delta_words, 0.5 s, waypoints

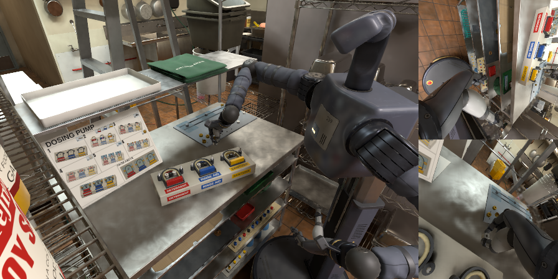R 17 670 986, 0 100 0, -51 0 86, 4, tips 15 33 125, 16 59 126, 6 45 62, -10 43 56, -22 42 51. L 309 669 513, 8 5 100, 51 -86 0, 96, tips 15 12 123, 21 -106 124, 4 -106 125, -13 -107 122, -28 -104 102. Base. Camera 771, -1 56 83, 100 1 0

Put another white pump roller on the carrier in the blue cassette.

R left 36 up 21 near 107 ccw 2 close 4t501510497i502490497m500500500r500501500l501499501 L right 0 B500500500
